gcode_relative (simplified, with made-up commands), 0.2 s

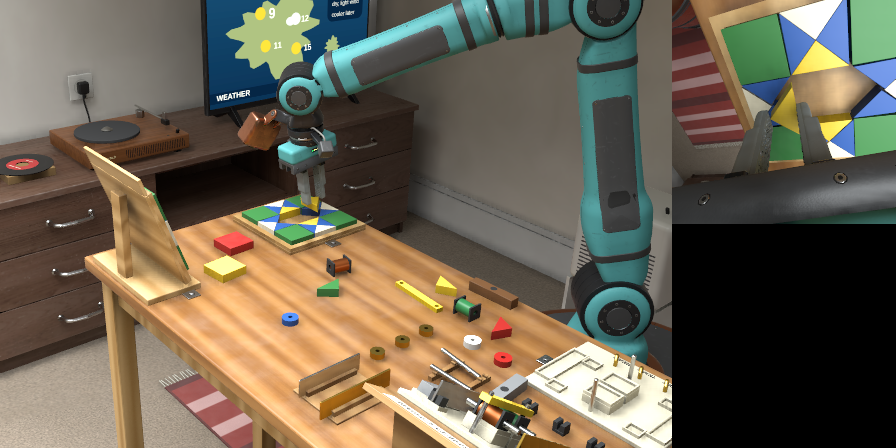R 522 -396 57, -16 -2 -99, 98 13 -16, 25. Base. Camera 1343 897 702, -51 -75 -42, -84 55 3

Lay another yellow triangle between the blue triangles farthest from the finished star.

G91 G1 X0.0 Y0.0 Z-3.2 A0.0 B0.0 C0.0 S14.9
